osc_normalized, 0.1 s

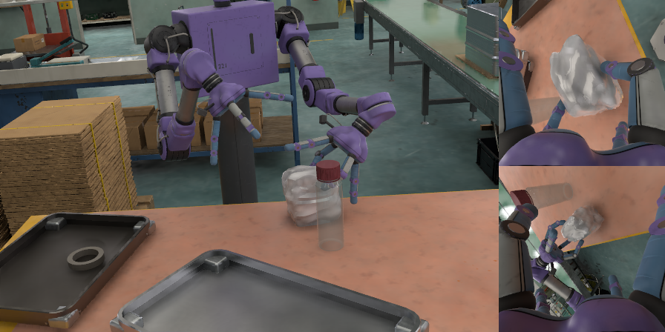R 586 -177 1097, 48 41 -78, -86 40 -32, 195, tips 0 -110 179, 146 0 157, 0 110 179, -146 0 158. L 708 -40 960, -12 -72 -69, -99 17 0, 93, tips 0 60 179, 143 0 161, 0 -53 180, -144 0 159. Camera 2055 -863 1626, -85 38 -36, 44 90 -9

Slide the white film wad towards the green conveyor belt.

[0.000, 0.000, 0.000, 0.000, 0.000, 0.000, -1.00, 0.000, 0.000, 0.000, 0.000, 0.000, 0.000, 0.000, 0.000, 0.000, 0.000, 0.000, 0.000, 0.000, 0.000, 0.000, 0.000, 0.000, 0.000, 0.23, 0.000, -0.060, -0.023, -0.023, 0.000, 0.020, 0.000, 0.079, -0.042, 0.021, 0.000, 0.021]
